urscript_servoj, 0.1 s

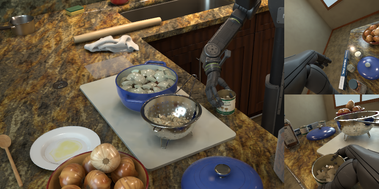R joints -58 0 25 126 87 -39 -19, 217 -242 52, 33 70 -63, 90 -43 0, 60, tips 14 5 105, 18 78 106, 3 78 105, -11 77 102, -23 76 91. L joints 161 2 -112 83 127 -77 70, 403 -82 600, 0 0 -100, -100 0 0, 81, tips 13 10 103, 18 -89 104, 3 -90 105, -11 -90 102, -24 -88 86. Torso joints 906. Camera 1559 -98 890, -81 -28 -52, -30 95 -5
servoj([-1.0205, -0.0011, 0.4365, 2.1953, 1.5185, -0.6845, -0.3309]) # right
rq_move(65) # right
set_thumb([0.014, 0.005, 0.105]) # right
set_index([0.018, 0.078, 0.106]) # right
set_middle([0.003, 0.078, 0.105]) # right
set_ring([-0.011, 0.077, 0.102]) # right
set_little([-0.023, 0.076, 0.091]) # right
servoj([2.8115, 0.0374, -1.9574, 1.4571, 2.2229, -1.3424, 1.2215]) # left
rq_move(0) # left
set_thumb([0.013, 0.010, 0.103]) # left
set_index([0.018, -0.089, 0.104]) # left
set_middle([0.003, -0.090, 0.105]) # left
set_ring([-0.011, -0.090, 0.102]) # left
set_little([-0.024, -0.088, 0.086]) # left
set_torso([0.906])

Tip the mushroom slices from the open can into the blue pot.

servoj([-1.0210, -0.0014, 0.4360, 2.1970, 1.5174, -0.6844, -0.3291]) # right
rq_move(111) # right
set_thumb([0.015, 0.035, 0.100]) # right
set_index([0.018, 0.066, 0.107]) # right
set_middle([0.003, 0.068, 0.104]) # right
set_ring([-0.010, 0.071, 0.102]) # right
